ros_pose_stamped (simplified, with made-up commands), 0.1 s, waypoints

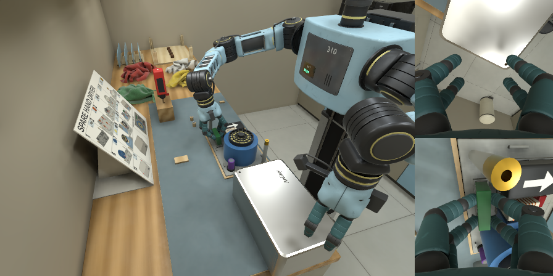R 449 -74 925, -23 6 -97, -97 1 23, 11, tips 18 -14 129, 19 13 130, -19 14 130, -19 -14 130. L 383 417 1042, 0 0 -100, -87 -49 0, 58, tips 18 37 131, 19 -37 131, -19 -37 131, -19 37 131. Base. Camera 656 580 1440, -20 -76 -62, -96 28 -3
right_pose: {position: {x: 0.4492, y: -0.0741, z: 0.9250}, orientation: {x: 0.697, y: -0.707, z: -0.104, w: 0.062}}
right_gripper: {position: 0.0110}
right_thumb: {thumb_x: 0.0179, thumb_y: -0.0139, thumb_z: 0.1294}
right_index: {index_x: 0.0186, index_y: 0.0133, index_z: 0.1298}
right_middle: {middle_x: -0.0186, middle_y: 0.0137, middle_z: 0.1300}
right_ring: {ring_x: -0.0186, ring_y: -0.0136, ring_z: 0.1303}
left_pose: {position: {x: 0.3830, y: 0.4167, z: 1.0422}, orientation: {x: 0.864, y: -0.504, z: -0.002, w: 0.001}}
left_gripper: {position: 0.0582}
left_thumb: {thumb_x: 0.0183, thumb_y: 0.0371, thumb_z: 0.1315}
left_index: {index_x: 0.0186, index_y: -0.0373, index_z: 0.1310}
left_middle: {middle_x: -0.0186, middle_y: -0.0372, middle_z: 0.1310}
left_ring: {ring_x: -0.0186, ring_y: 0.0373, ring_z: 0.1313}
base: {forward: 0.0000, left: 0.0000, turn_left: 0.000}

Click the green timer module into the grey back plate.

right_pose: {position: {x: 0.4483, y: -0.0752, z: 0.9220}, orientation: {x: 0.699, y: -0.709, z: -0.079, w: 0.050}}
right_gripper: {position: 0.0000}
right_thumb: {thumb_x: 0.0179, thumb_y: 0.0122, thumb_z: 0.1144}
right_index: {index_x: 0.0186, index_y: -0.0261, index_z: 0.1008}
right_middle: {middle_x: -0.0186, middle_y: -0.0265, middle_z: 0.1000}
right_ring: {ring_x: -0.0186, ring_y: 0.0264, ring_z: 0.1003}
left_pose: {position: {x: 0.3830, y: 0.4168, z: 1.0422}, orientation: {x: 0.863, y: -0.505, z: 0.000, w: -0.002}}
left_gripper: {position: 0.0576}
left_index: {index_x: 0.0186, index_y: -0.0365, index_z: 0.1309}
left_middle: {middle_x: -0.0186, middle_y: -0.0375, middle_z: 0.1311}
left_ring: {ring_x: -0.0186, ring_y: 0.0378, ring_z: 0.1316}
base: {forward: -0.0001, left: 0.0004, turn_left: 0.000}
